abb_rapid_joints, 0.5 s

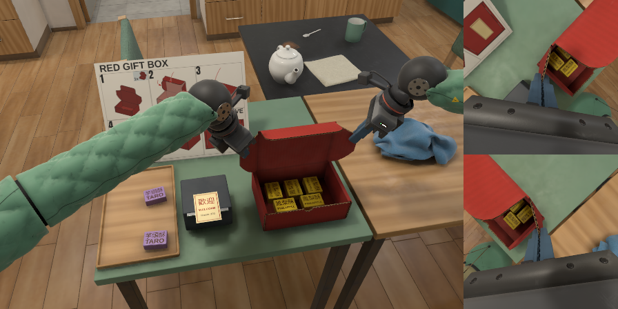R joints 109 52 -99 100 -74 69 -9, 840 -228 978, 24 35 -90, 83 -56 0, 2. L joints 109 37 -100 96 106 -65 -3, 854 54 976, 21 -37 -91, -87 -49 -1, 2. Torso joints 468. Base. Camera 267 191 1566, 70 -13 -71, -20 -98 -2
T_ROB_R: MoveAbsJ [108.8,51.6,-98.6,99.7,-74.3,68.8,-8.7], vmax, fine, tool0;
T_ROB_R: g_MoveTo 1.8;
T_ROB_L: MoveAbsJ [109.3,36.7,-100.0,95.9,106.0,-64.7,-3.0], vmax, fine, tool0;
T_ROB_L: g_MoveTo 1.8;
Set_torso [467.6];
Set_base [0.0,0.0,0.0];

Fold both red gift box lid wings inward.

T_ROB_R: MoveAbsJ [113.0,50.7,-102.8,105.4,-84.2,67.7,22.3], vmax, fine, tool0;
T_ROB_R: g_MoveTo 0.3;
T_ROB_L: MoveAbsJ [114.2,34.9,-105.0,101.1,96.8,-63.1,28.6], vmax, fine, tool0;
T_ROB_L: g_MoveTo 0.0;
